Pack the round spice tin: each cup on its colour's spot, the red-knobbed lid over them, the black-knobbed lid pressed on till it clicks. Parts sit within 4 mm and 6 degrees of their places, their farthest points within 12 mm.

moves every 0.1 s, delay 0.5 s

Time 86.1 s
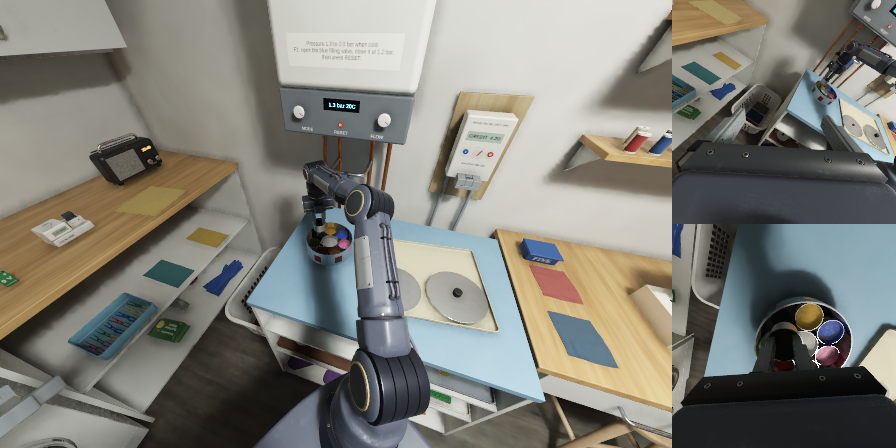C542 R481653423500600500597500522024e518581355 L387602273514541590593465502110e438539186 E459541

hold
R502499499
hold
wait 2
R499502500
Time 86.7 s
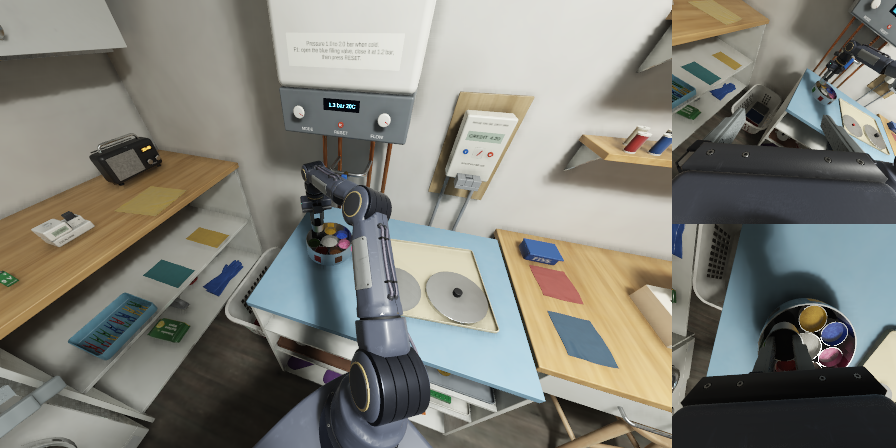C542 R480653423500600500597500522024e518581355 L387602273514541590593465502110e438539186 E459541

R499506501
R500509500
R501511500
R500511499
R500511499
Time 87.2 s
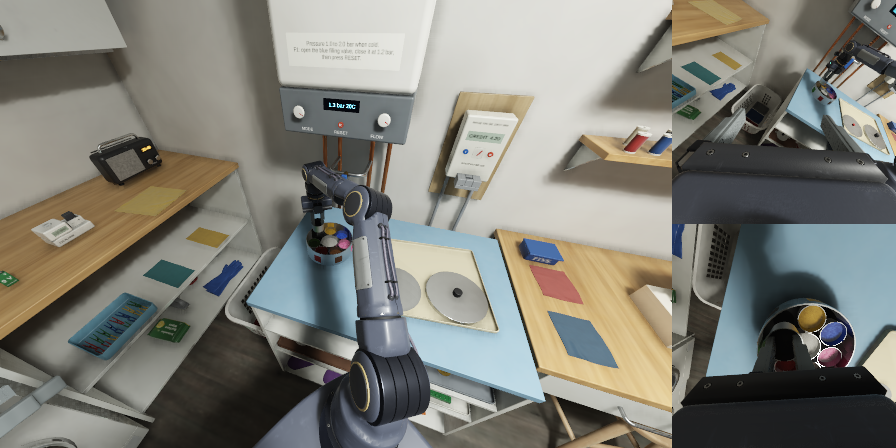C542 R481653423500600500597500522024e518581355 L387602273514541590593465502110e438539186 E459541

R500511499
R501512499
R501512499
R501511499
